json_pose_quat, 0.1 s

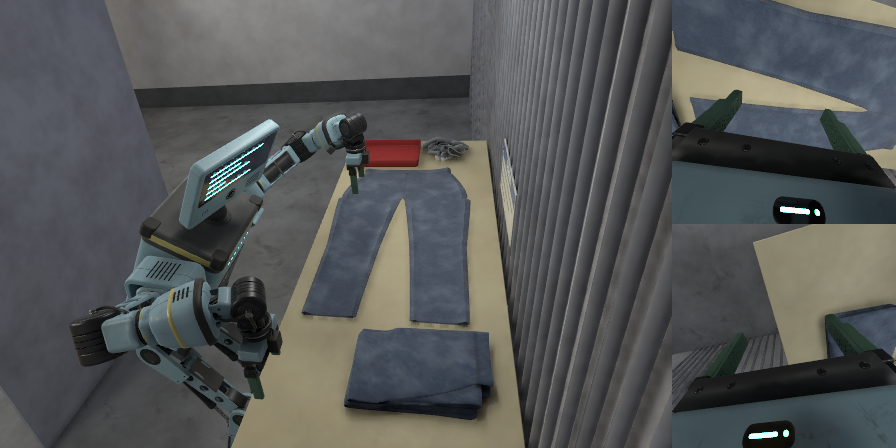R 415 -455 290, 0 0 -100, 0 100 0, 110. L 489 372 311, 1 1 -100, 3 100 1, 110. Base. Camera 789 -1127 1127, -22 81 -54, 98 19 -10
{"right": {"position": [0.415, -0.455, 0.290], "rotation": [0.001, 0.000, -1.000, -0.002], "gripper": 0.110}, "left": {"position": [0.489, 0.372, 0.311], "rotation": [0.003, 0.014, 1.000, 0.003], "gripper": 0.110}, "base": [0.000, 0.000, 0.000]}

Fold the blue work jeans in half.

{"right": {"position": [0.415, -0.454, 0.291], "rotation": [0.001, 0.000, -1.000, -0.001]}, "left": {"position": [0.489, 0.373, 0.311]}, "base": [0.003, 0.013, 0.000]}
